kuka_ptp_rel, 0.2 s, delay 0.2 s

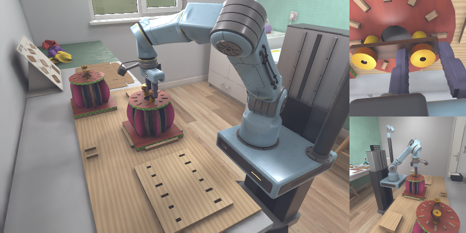R joints -27 46 -89 110 21 90 69, 439 -206 212, 0 0 -100, -13 99 0, 35. Torso joints 447. Base. Camera 677 475 540, -38 -76 -53, -89 45 0

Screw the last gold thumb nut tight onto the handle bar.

PTP_REL {A1 1.39, A2 -5.65, A3 7.54, A4 -0.32, A5 -3.94, A6 -5.70, A7 -15.81}
